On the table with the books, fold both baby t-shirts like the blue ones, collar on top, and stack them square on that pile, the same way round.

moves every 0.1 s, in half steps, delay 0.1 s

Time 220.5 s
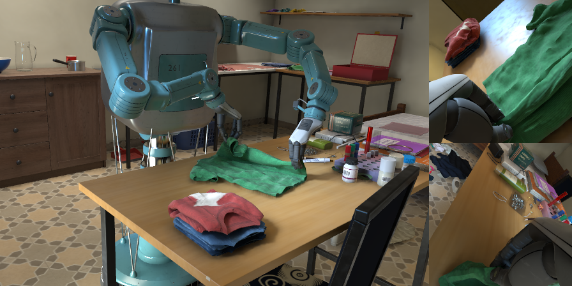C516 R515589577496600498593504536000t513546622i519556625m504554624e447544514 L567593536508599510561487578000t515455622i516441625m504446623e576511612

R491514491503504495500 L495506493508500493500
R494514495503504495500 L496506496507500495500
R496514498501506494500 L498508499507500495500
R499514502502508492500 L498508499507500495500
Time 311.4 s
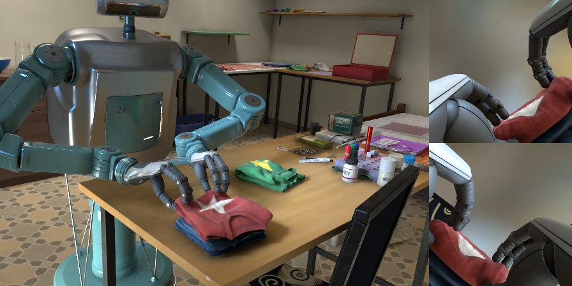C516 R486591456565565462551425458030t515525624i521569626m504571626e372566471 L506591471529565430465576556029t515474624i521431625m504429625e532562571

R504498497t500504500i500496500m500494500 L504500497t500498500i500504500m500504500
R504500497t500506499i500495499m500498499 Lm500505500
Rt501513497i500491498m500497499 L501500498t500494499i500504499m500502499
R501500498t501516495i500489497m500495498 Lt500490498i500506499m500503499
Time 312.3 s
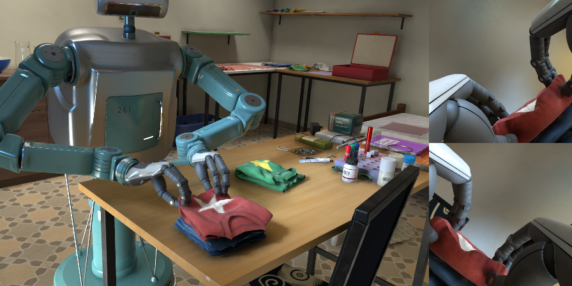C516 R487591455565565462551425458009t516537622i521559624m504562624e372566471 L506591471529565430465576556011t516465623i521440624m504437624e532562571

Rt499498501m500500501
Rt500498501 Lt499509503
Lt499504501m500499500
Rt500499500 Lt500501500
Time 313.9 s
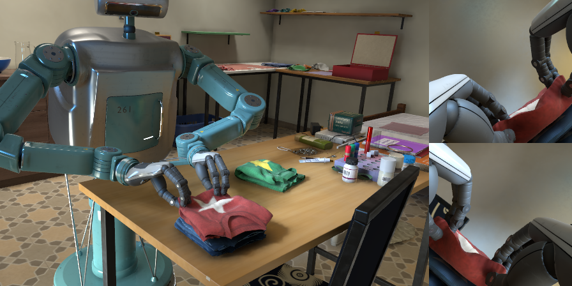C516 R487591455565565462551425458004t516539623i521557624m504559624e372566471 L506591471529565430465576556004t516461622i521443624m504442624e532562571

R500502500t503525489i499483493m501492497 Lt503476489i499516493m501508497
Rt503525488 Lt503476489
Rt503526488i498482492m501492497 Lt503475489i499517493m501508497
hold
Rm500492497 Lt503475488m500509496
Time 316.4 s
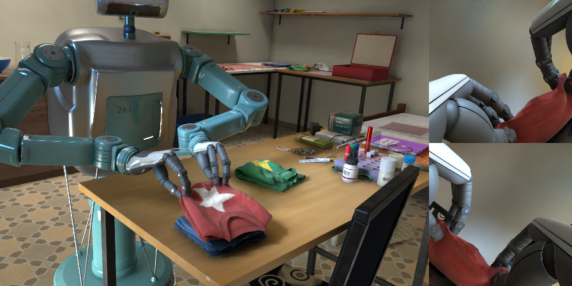C516 R488583454565565462551425458001t509540623i517554625m504557625e373562469 L507583470529565430465576556002t517462624i526445624m505443625e534558571

R506474492 L505474494
R507472490 L506472492
R510470489499500497500e509482491 L510470489498498499500
R513470488 L513470488
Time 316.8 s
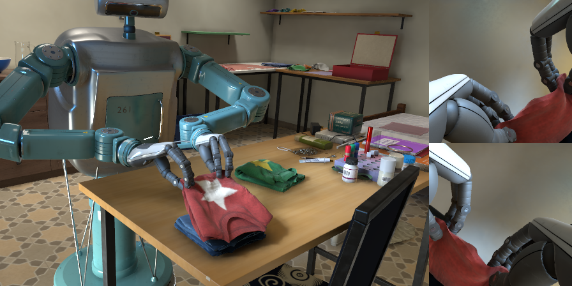C516 R489577452566565462550425458000t511540623i523552624m504558625e374559467 L509577468529565430465576555002t517462624i526446624m505443625e535555570

R513468487i496484492 L513470488
R513470487498498499500 L513468487499500497500
R513470487 L513468487e505478494
R515470487t507528487i493486494 L513470487498500499500e504478493
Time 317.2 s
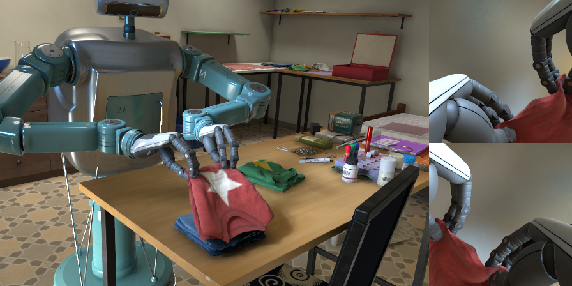C516 R492572450566564462550424459000t512541623i526550624m504557625e376557466 L511571466530564429465576555002t517462624i526445624m505443625e535552569

R516468486i493488494 L516470486498498499500e503480495
R519468485498498499500m500488495 L518468487e503482495
R520468483i493487494 L519468485498498499500e502480496
R521470486i493487493 L521470486
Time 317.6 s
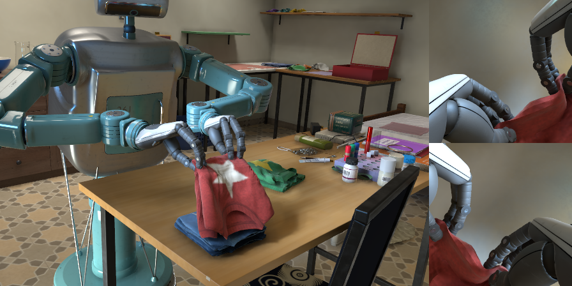C516 R496564446567563462550423460000t511541623i526550624m504558625e380553464 L515564462531563429466577554002t517462624i526445624m505443625e536547568

R520472487499498497500t507528486i493486493 L519470489498498499500
R515478492 L516478495
R513482496500498500500 L514482498498498499500
R513486504500496500500i496484492 L513486506498496499500
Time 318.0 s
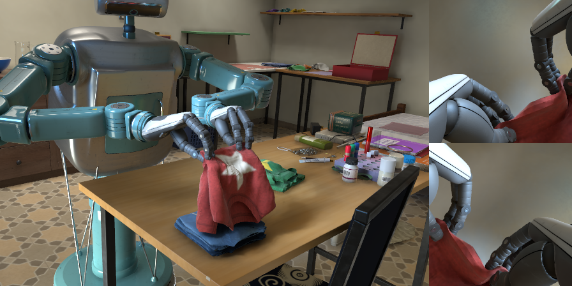C516 R500559444568563462549422461000t509541623i523551624m503557626e383551463 L519559460532563429465578553002t517462624i526445624m505443625e537544568

R517490511 L513490513500496500500
R521494517500494500500 L516492521501494498500
R526492524500492500500 L521492529501492498500
R530494530500492500500 L525494535500492500500e520492523
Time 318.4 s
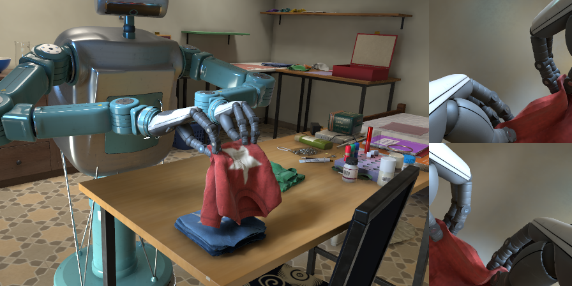C516 R504557447570563465551422463000t509541623i523551624m503557626e386551462 L522557464536562430464578551002t517461624i526445624m505443625e539544571

R532494534500492500500e529494496 L526496538500492500500
R532496534500492500500 L527496540500492500500
R532496534498490499500 L526498542500490500500
R530498535500490500500 L525498539500490500500
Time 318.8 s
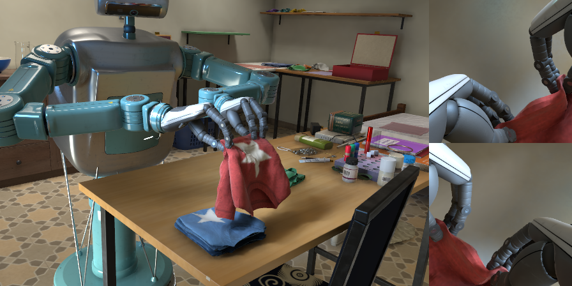C516 R511556454572562469553422466000t509541623i523551624m503557626e392550462 L528555472540562432461578549002t517461624i526445624m505443625e543543577

R528498534499492502500 L523498538500492500500
R523500534499492502500 L519500538500492500500e513496527
R521504535500492500500 L516504539502492501500e513496524
R516508539500492500500 L513508542502492501500e512500526
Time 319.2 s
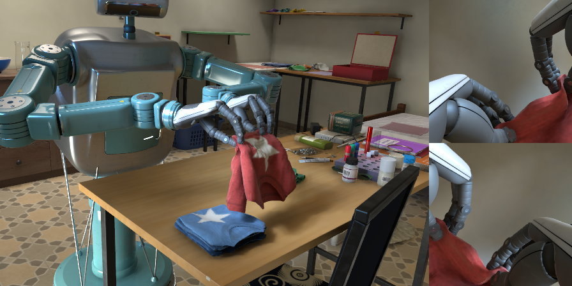C516 R516555461573563473555422470000t509541623i523551624m503557626e397551463 L532555480544562435458578546002t517461624i526445624m505443625e546543582

R514514543502492501500 L510512547502492501500
R514514547502492501500 L508514551502490501500
R513516547501492503500 L505516552501490503500
R509516545501492503500e514504503 L505518549501492503500
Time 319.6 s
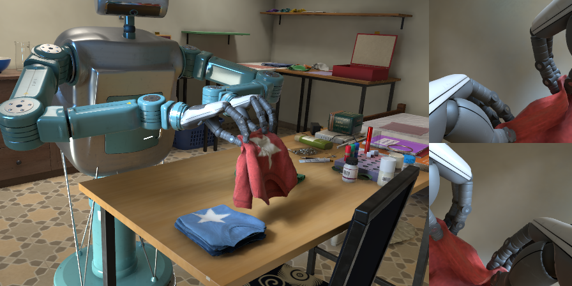C516 R519558470574563477557423472000t509541623i523551624m503557626e400553464 L534558489546563438455577545002t516461624i526445624m505443625e548544587

R507516544501492503500 L504516547502494501500
R505514538502494501500 L502516541502494501500
R505514534502494501500 L500514536502494501500e504502518
R504510524 L498510526
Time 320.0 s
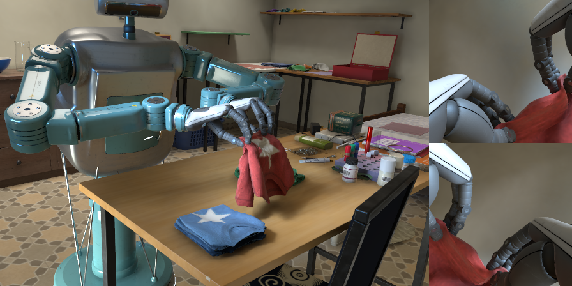C516 R521561480574565482560424474000t509541623i523551624m503557626e404555466 L535562500549564441451576543002t516461624i526446624m505443625e549547593

R502506514499496502500 L501506516500496500500
R501504507 L501504507
L499502502
hold
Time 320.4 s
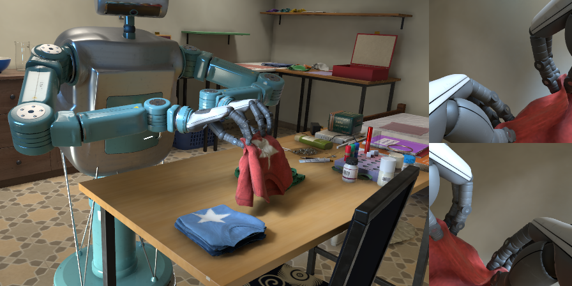C516 R521563482574565484561425476000t509541623i523551624m503557626e404556466 L535563503550565442450576542002t516461624i526446624m505443625e549547594

hold
hold
hold
hold
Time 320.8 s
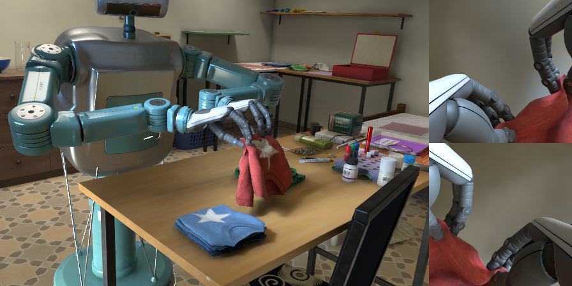C516 R521563483574565484561425476000t509541623i523551624m503557626e404556466 L535563503550565442450576542002t516461624i526446624m505443625e549547594

hold
hold
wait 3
R500506500 L500506500
R500514500502500501500 L502514501502500501500
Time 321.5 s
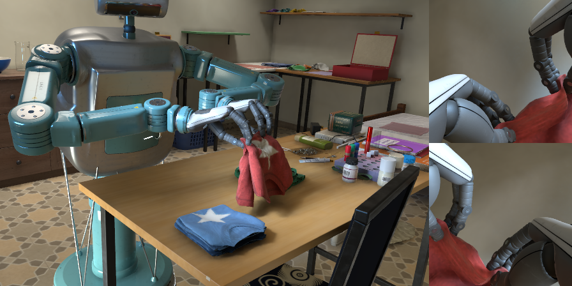C516 R521563482574565484561425476000t509541623i523551624m503557626e404556466 L535563503550565442450576542002t516461624i526446624m505443625e549547594

R500522500 L502522501501500503500
R501526498 L502526501
R501528498501500503500 L501528498
R500524500 L500526500502500501500
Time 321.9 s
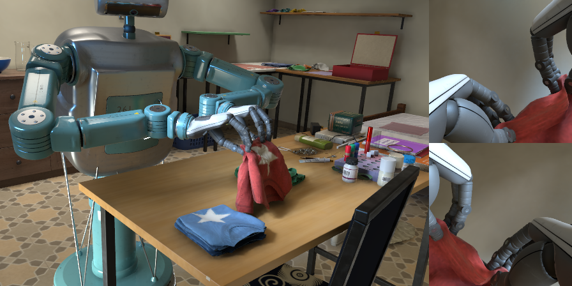C516 R522568482573566484562425475000t509541623i523551624m503557626e404559467 L535568503549565443449575542002t516462624i526446624m505443625e549550595

R496520504 L495518502
R490514506 L490514506501502503500e499500497
R484508510502500501500e490500497 L484510510
R478508513501500503500 L479506514502500501500
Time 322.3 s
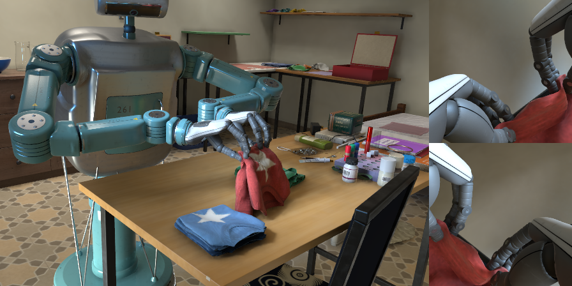C516 R520572484573567485562426474000t509541623i523551624m503557626e402561468 L533572504548566443448574543002t516462624i526446624m505443625e548551595

R475508514 L474508516
R472508515501500503500 L472508515502500501500
R475508514 L475508514501500503500
R478508513501500503500 L477508515501500503500
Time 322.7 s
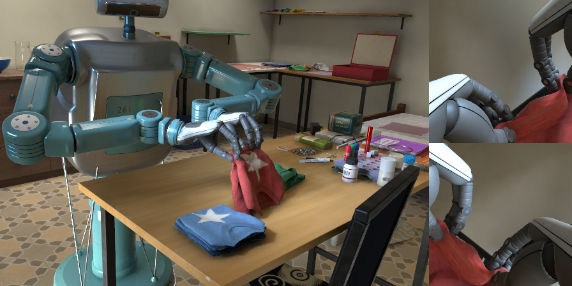C516 R514573487572568485563427474000t509541623i523551624m503557626e399562468 L528573507547568443447573543002t516462624i526446624m505443625e547554594

R478510513503500504500 L477510515501500503500
R475510514503500504500 L478510513503500504500
R475510514 L476510513
R478512513501500503500e486500497 L478510513501498503500e494508490
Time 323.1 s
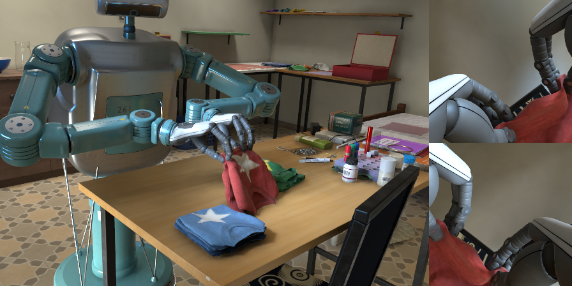C516 R509575490571569486564429473000t509541623i523551624m503557626e395563468 L523575510546569444446572544002t516462624i526446624m505443625e546557593

R479514514503500504500 L478512513501500503500e494508490
R479512512503500504500 L478514513503500504500e493510492
R479514512 L480516513
R480516513501500503500 L480514513501500503500
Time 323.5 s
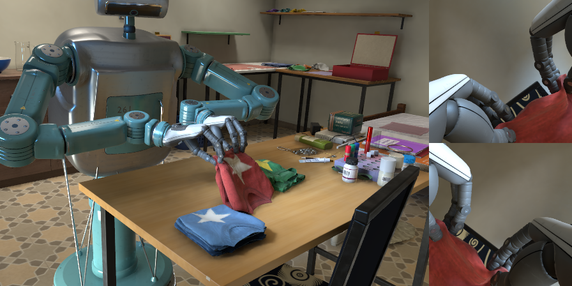C516 R505578492569571487566430472000t509541623i523551624m503557626e393563468 L518578513545571445444570545002t516462624i526446624m505443625e545558591

R480518513501500503500 L480518513503500504500
R481518511501500503500 L480520513e488526501
R481520511503500504500 L481520511502500501500e485536508
R481522511 L481520511501500503500e482542513
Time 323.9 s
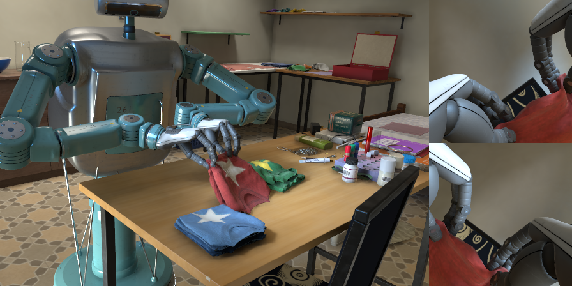C516 R500582495568572487567432471000t509541623i523551624m503557626e389566469 L514582516543572446443568546002t516462624i526446624m505443625e542564591

R481524511501500503500 L481522511503500504500e479542516
R483524512501498503500 L482524509e478542518
R484526510503498504500 L485526508501500503500e479540521
R485526508503500504500 L487526509501500503500e479538523
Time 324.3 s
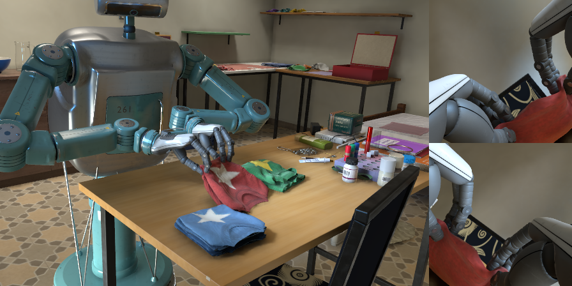C516 R497587497566574489569434471000t509541623i523551624m503557626e386568470 L510587518542574447442566547002t516462624i526446624m505443625e537573595

R487526507 L487526509501500503500e479536525
R490528506501500503500 L489528508e478536527
R490530506501500503500 L490530506501500503500e477534529
R490530506503500504500 L493530505e477532529
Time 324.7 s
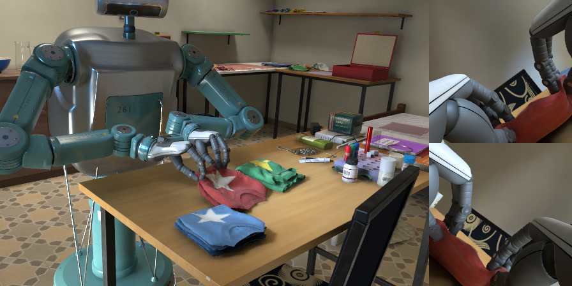C516 R494593499565575489570435470000t509541623i523551624m503557626e384570472 L508593519540575448440565547002t516462624i526446624m505443625e532581600

R491526504501500503500 L491528504501500503500e479526523
R494526504501500503500 L493526505e484520519
R496520503 L494518504502500501500e489510513
R496512503 L496512503502500501500e495504506
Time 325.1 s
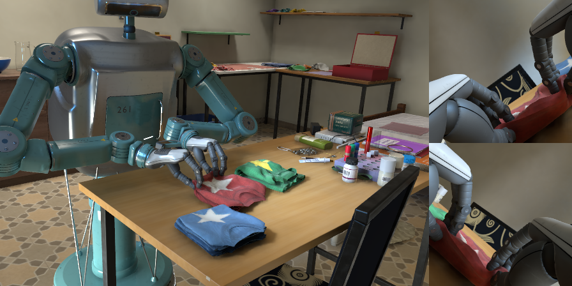C516 R493598500564576490571437469000t509541623i523551624m503557626e383572473 L506598520539576448440564548002t516462624i526446624m505443625e529584603

R497506501 Le499502502
L500504500
hold
hold
hold
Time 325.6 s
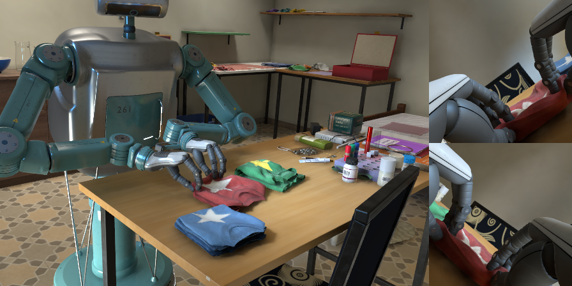C516 R492599500564576490571437469000t509541623i523551624m503557626e382573473 L506599521539576449439563548002t516462624i526446624m505443625e528585604

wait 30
R500502500e501494503 Le500492504
Re499488506 L500502500e496484507
Re497484510 Le495478511
R500504500501500503500e496480513 Le494474513
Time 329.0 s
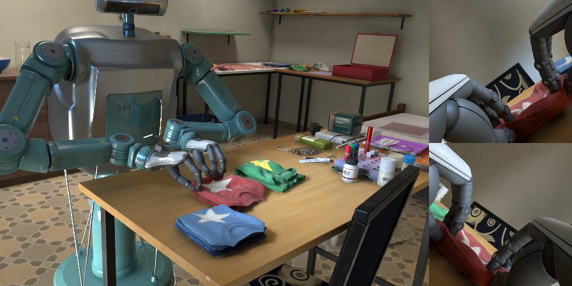C516 R493599500564576490571437469000t509541623i523551624m503557626e382570474 L506599521539576448439564548002t516462624i526446624m505443625e527582605

Re496478518 Le491468513
Re495474520 Le489464513
Re494472521 Le489462513
Re496472522 L500502500e487460512
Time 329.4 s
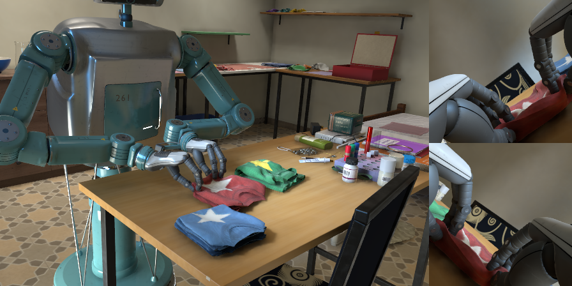C516 R493600500563577490571437469000t509541623i523551624m503557626e381565478 L506599521539576449439564548002t516462624i526446624m505443625e525575608

Re497472523 Le486460511
Re497470523 Le486460511
R500500500e497470523 Le485460508
Re500474522 L500500500e486462506
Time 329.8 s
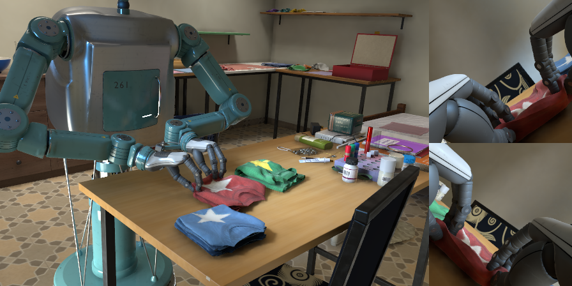C516 R493600500563577490571437469000t509541623i523551624m503557626e380561482 L506600521539576449439564548002t516462624i526446624m505443625e523569609

R500500500e499476520 Le487468504
Re500480518 Le488472505
R500498500e500482513 L500498500e491476504
Re499486511 Le494482504
